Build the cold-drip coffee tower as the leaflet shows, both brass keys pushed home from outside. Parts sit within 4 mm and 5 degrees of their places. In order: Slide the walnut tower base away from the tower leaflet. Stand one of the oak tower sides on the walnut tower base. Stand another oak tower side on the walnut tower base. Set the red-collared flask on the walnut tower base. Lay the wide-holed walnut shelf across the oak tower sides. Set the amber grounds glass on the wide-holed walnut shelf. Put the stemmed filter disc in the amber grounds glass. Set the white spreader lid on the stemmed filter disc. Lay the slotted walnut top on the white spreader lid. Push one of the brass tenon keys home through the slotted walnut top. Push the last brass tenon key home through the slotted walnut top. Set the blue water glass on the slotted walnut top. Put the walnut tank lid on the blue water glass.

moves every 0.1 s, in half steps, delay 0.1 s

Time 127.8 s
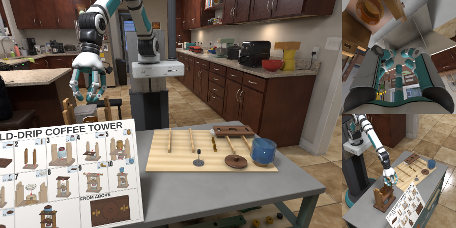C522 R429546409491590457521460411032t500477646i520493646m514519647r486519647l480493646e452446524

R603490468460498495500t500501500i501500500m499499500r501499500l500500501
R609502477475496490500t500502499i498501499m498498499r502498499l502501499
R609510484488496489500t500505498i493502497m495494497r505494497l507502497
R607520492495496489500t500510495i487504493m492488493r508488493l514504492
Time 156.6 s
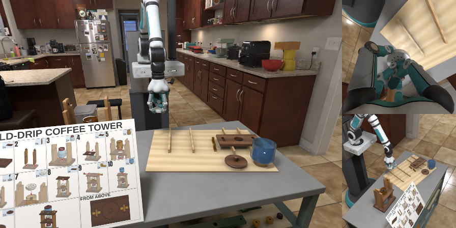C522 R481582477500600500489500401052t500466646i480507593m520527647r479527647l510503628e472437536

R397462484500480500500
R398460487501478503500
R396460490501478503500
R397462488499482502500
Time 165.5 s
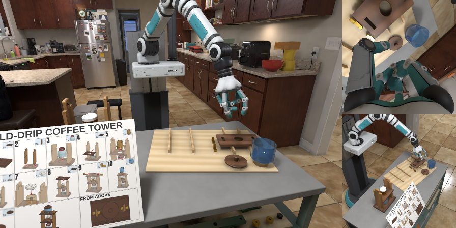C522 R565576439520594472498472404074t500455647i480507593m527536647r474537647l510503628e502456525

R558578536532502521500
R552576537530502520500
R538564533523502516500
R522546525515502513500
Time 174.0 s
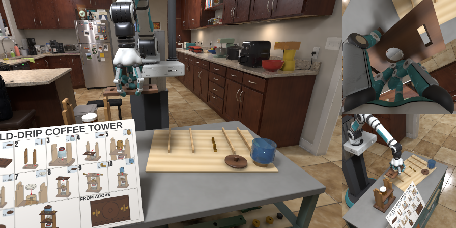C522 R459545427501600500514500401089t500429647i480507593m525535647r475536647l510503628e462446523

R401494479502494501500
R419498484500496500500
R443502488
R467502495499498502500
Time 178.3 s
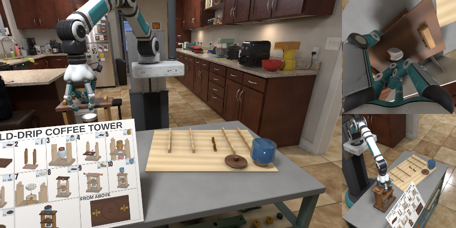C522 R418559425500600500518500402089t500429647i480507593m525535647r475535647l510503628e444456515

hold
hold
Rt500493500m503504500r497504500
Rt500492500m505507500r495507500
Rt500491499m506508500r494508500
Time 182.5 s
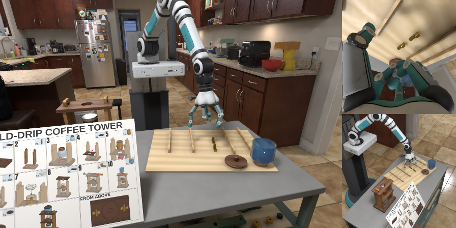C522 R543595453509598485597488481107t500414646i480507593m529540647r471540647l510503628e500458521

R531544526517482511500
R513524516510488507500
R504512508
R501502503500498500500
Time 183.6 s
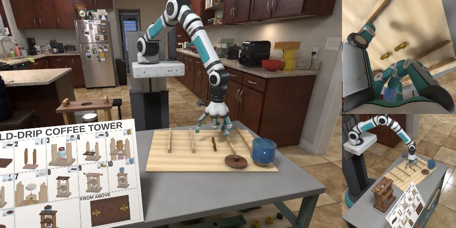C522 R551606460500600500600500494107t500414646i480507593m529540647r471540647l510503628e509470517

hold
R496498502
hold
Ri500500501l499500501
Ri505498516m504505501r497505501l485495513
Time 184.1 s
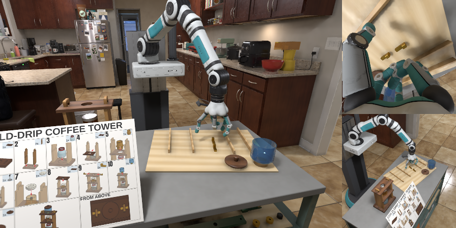C522 R551606459500600500600500494107t500414646i480507593m529540647r471540647l510503628e508470517

Rt500498501i547485554m512516503r489515503l444482526
Rt500495500i603466550m516522502r484522502l402468513
Rt500497500i619461517m519527498r481527498l403469493
Rt500498500i585472488m513518497r486519497l431478478
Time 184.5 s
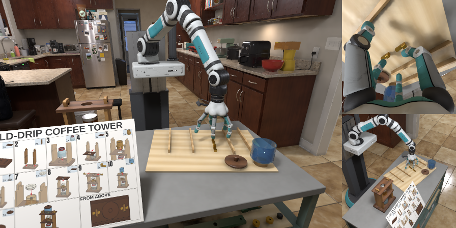C522 R551606459500600500600500494139t500411647i546485653m542558650r458558650l439480654e508470517

Rm508511497
Ri514496490l487495490
Ri510497492l494498494
Rt500503500m501501499r499502498l496499496
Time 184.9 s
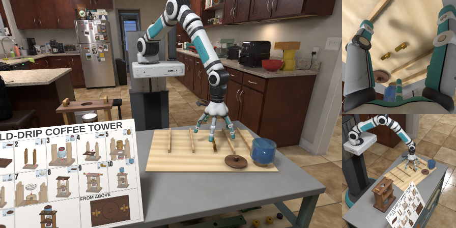C522 R551606459500600500600500494158t500409647i607465634m553573647r447573647l390464632e508470517

Rt500511503m493490503r506492503
Rt500523507m491488505r509488505l497499497
Rt500523506m491488504r509488504
Rt500524504m491488503r509488503
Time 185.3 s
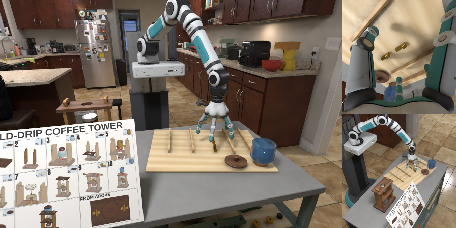C522 R551606459500600500600500494139t500427652i613463629m546564650r453565650l390465632e508470517

Rt500524501m491488502r509488502
Rt500524500m491488502r509488502
Rt500519498m491488501r509488501
Rt500513497m491488500r509488500
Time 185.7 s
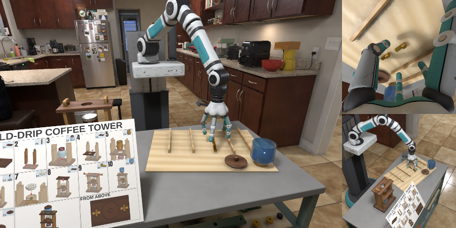C522 R551606459500600500600500494095t500457654i613463629m536550653r464550653l390465632e508470517

Rt500510496m491488499r509488499
Rt500510496m492488499r509488499
Rt500509495m492488498r508488498
Rm492488497r508488497
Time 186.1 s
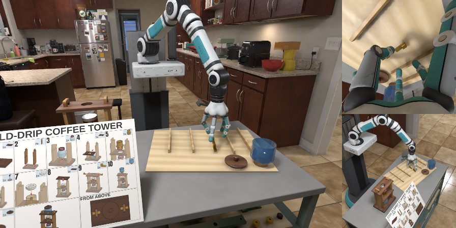C522 R551606459500600500600500494061t500472649i613463629m525535652r475535652l390465632e508470517

R498500503m490486495r510486495l496499496
R498514513501498498500
R499530523
R499538523500498500500
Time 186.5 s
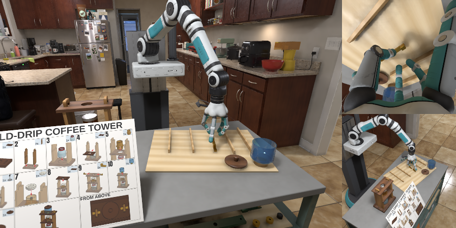C522 R551608461501600500600499495034t500476646i613463629m515521647r485521647l390465632e509470517

R499540519
R498538513
R498532506
R498520503
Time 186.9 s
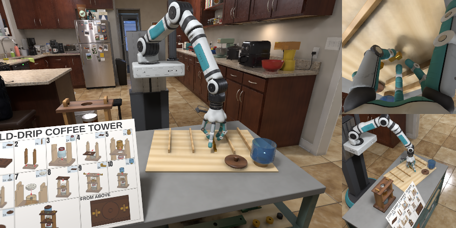C522 R551617464500600500600500496032t500476646i613463629m514519647r486520647l390465632e511474516

hold
hold
hold
Rt500503501m497496500r503496500l497499497
R497500501t500504501m496495500r503495500
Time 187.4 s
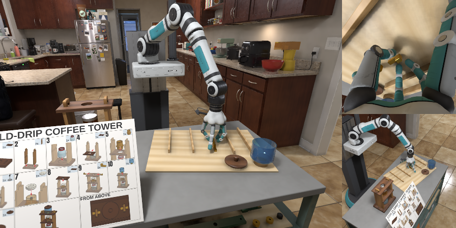C522 R551619464500600500600500496032t500476646i613463629m514519647r486520647l390465632e512476515

R497498501t500505500m496495500r504495500
Rt500506499m496495499r504495499
Rt500506499m496495499r504495499
Rt500505500m497495500r503495500
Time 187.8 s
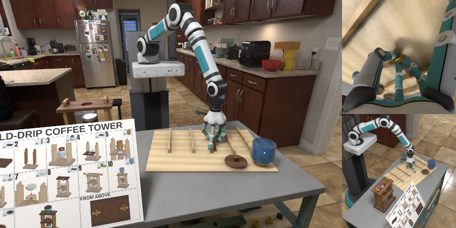C522 R551619464500600500600500496017t500483646i613463629m509513647r490514647l390465632e512476515

Rt500504500m497496500r503496500
Rt500503498m498497498r502498498
Rt500512492i498501502m493490492r506492493l500499500
Rt500519487i494502505m490485488r510486489l503501503
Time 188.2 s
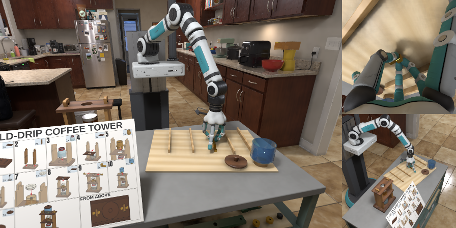C522 R551619464500600500600500496010t500486646i613463629m507510647r493510646l390465632e512476515

Rt500520486i493502506m489484487r511485488l506502505
R499496502t500520486i494502505l507502506
R499492502t500520486i494502505m489484487r510485488l506502505
R499486502i494502505l505501503
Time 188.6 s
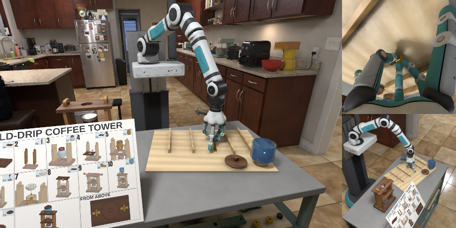C522 R551619464500600500600500496008t500488645i605466636m506509646r494510645l396466637e512476515

R497478501i494502504l503501502
R497470501t500518488i497501502m490486489r509486490l502501501
R497466501t500514492i498501501m492489492r506490493l505502503
R498470503i496501502
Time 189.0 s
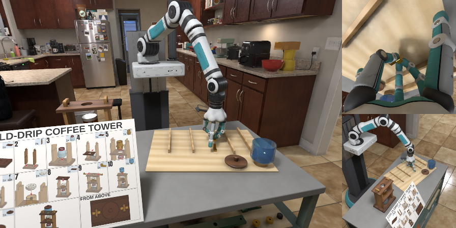C522 R551614464500600500600500496008t500487645i599468640m506509646r493510645l401468640e511473516

R499482502l505502503
Ri495501503l504501502
R497498501i495502502
Rt500515491m493488492l503501501
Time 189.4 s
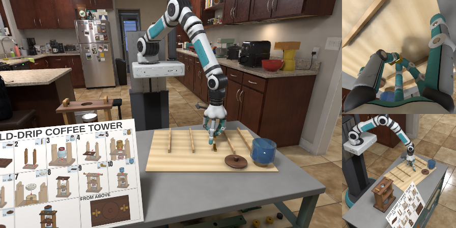C522 R551611464500600500600500496008t500487645i594469643m506509646r493510645l407470643e510471517

R494494501
R479482495500506500500i498501501l503501501
R458466491500514500500
R435452483500518500500
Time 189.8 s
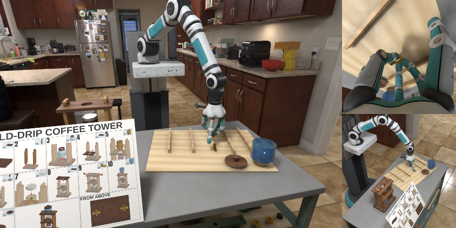C522 R548609463500600500600500493008t500487645i590471644m506509646r493510645l410471645e509470518

R418444479500518500500
R410438476500520500500
R409436477502520501500t500516490m492487491r507489493
R412434477502522501500
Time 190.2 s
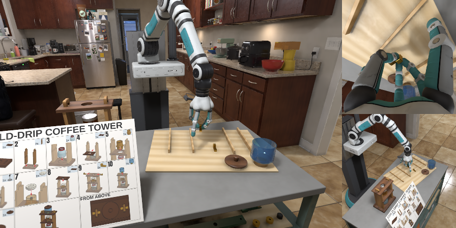C522 R531597458501600500598499478008t500487645i589471645m506509646r493510645l411471645e499460518

R412432477499522502500t500518488m491486489r508487491
R414430478499524502500t500520486m489484487r509485489
R416426477500526500500t500521485
R420424480502530501500m489483487
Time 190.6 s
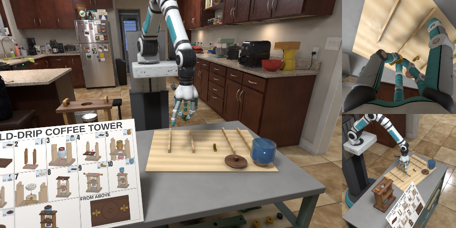C522 R513583453500600500593500462008t500488645i589471645m506509646r493510645l411471645e487451522

R421420481501532503500
R426418481499538502500
R427416482500544500500
R426418481502548501500
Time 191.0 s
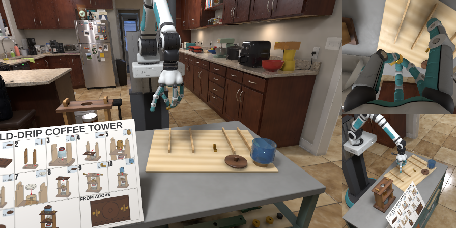C522 R497566449500600500580500439007t500488645i589471645m506509646r493510645l411471645e477443528

R420424480501550503500
R412436477499550502500
R406446475499546502500
R400460473500540500500t500518488i499500500m490485488r508486490
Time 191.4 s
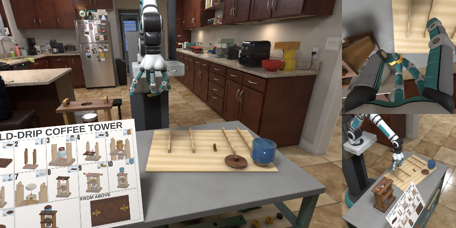C522 R480551444499600500552500415007t500488645i589471645m506509646r493510645l411471645e470439533

R395470473500536500500t500514491m493488491r506489493l501500501
R395480473502532501500
R400486473501528503500t500515491m492487491
R418496479499524502500t500514491
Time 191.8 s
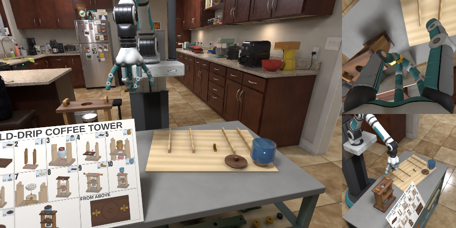C522 R458546438499600501529501404008t500487645i588471645m506509645r493510645l411471645e462440531

R440504486499520502500
R468522493499512502500m493488491
R490534501
R501528503
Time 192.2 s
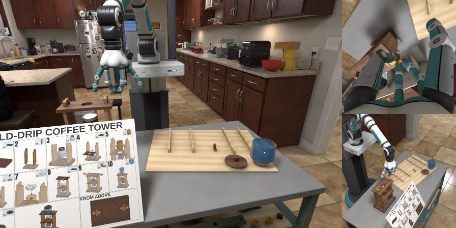C522 R447549435499600500517501401008t500487645i588471645m506509645r493509645l411471646e458443527

R501512503m493488492r505490493
hold
R499500502
hold
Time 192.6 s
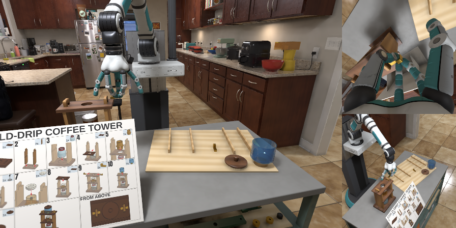C522 R447552435498600500517500401008t500487645i588471645m506509645r493510645l411471646e458444526

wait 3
R501498503
hold
R501498503
hold
hold
R495510504
R491520503
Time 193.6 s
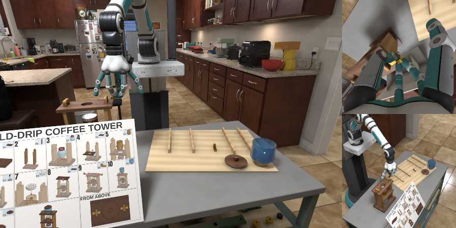C522 R447552435498600500517500401008t500487645i588471645m506509645r493510645l411471646e458444526

R484518502499502502500
R483508500
R481502499
R479498498
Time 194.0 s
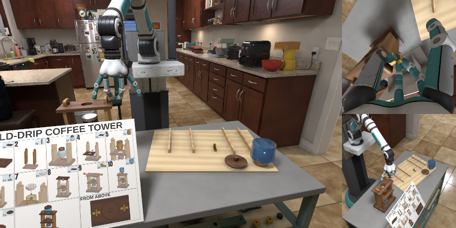C522 R445555435498600500516500401008t500487645i588471645m506509645r493510645l411471646e457445525

R479498498
R481498499
R481498499
R482498498
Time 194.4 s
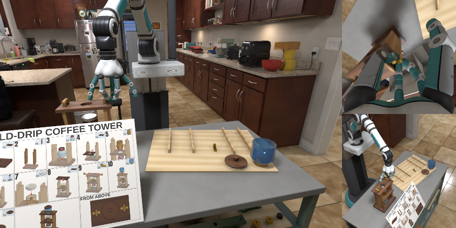C522 R441555434498600500516500401008t500487645i588471645m506509645r493510645l411471646e455445524

R488498499
hold
R505498503
R511500505
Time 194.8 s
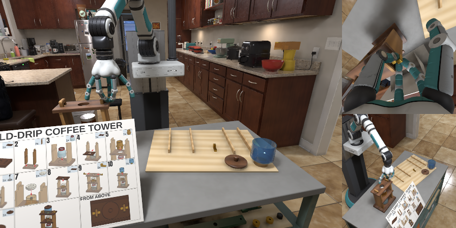C522 R438555433498600500516500401008t500487645i588471645m506509645r493510645l411471646e454446523

R516500506i501500500r504490494
R516498506
R511498505
hold
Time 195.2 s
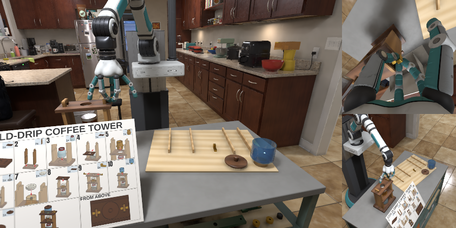C522 R441556434498600500516500401008t500487645i589471645m506509645r493510645l411471646e455445524

hold
hold
Rt500508496m496493496r502495498
Rt500501500m500499500r500499500
Rt500499500m500501500r500501500
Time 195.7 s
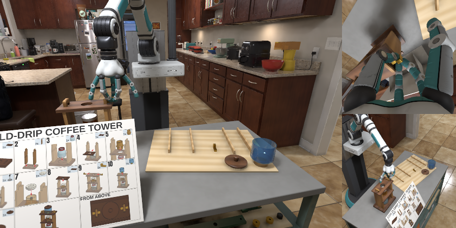C522 R442556434498600500516500401009t500487645i589471645m506510646r493510645l411471646e456445524

Rm500500499r500500499
Rt500500499m501500499r499501499
Rt500499499m501501499
Rt500495500i502499499m503504500r496504500l498499499
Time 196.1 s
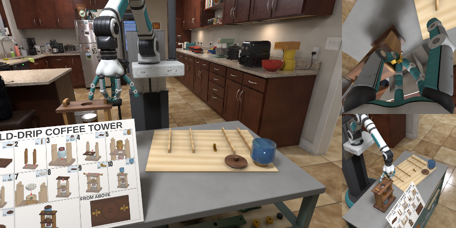C522 R442556434498600500516500401012t500485646i589471645m507511646r492511645l411471646e456445524

R499498502t500489501i512496494m507509501r494508501l487496493
Rt500488501i513496492m508511501r492510501l484495490
Rt500488501i515495489m508511501r492511501l484495489
Rt500489500i511496492m508510500r492511501l489497492
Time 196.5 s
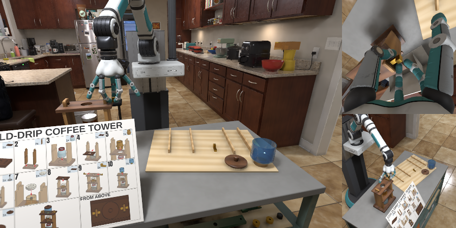C522 R442556434498600500516500401030t500475646i599468640m513519646r487518646l401468640e456445524

Rt500489500i509497493m507510500r493510501l491497493
Ri505498495m505507500
Rr497504500
Ri502499498l498499498
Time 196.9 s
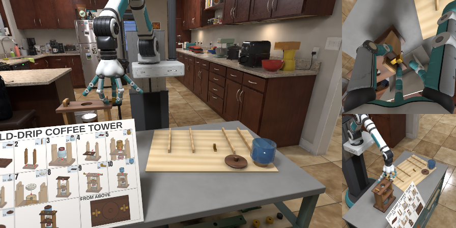C522 R442556434498600500516500401058t500462646i609465632m521530646r479530647l389464631e456445524

Ri502499498m501501500
hold
Ri504499496
R499486502
R499466502500504500500i503499498
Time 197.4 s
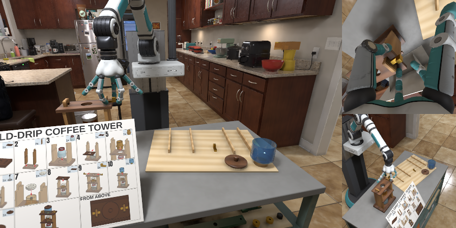C522 R442555434498600500516500401062t500461646i608465633m523532646r477531647l387463629e456445524

R499460502498516499500
R496472502498532499500i504499496
R494486501500544500500
R493494500501552498500
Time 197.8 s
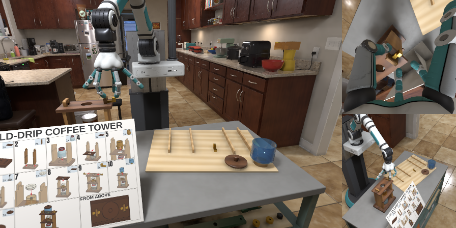C522 R441549434498600499500499400062t500461646i611464630m523532646r477531647l387463629e456444526

R493496500501554498500
R492496502500556500500
R493496503500556500500
R493498503498556499500
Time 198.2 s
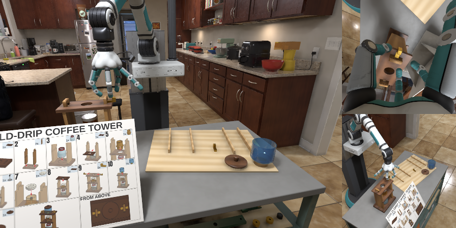C522 R440548434498600500460500408062t500461646i613463629m523532646r477531647l387463629e455444526

R493498503498556499500
R492496502498556499500
R493496500500556500500
R494496501500554500500
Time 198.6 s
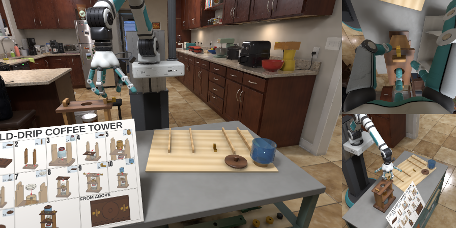C522 R439548434499600500426500432062t500461646i613463629m523532646r477531647l387463629e454444526

R494496501500554500500
R494496501498554499500
R494496501498550499500
R494496501498540499500
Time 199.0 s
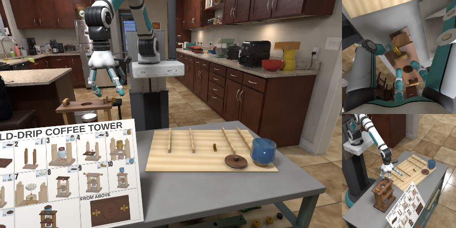C522 R438548433500600500406500466062t500461646i613463629m523532646r477531647l387463629e454444526

R496496502500526500500
hold
R501498503500502500500
hold
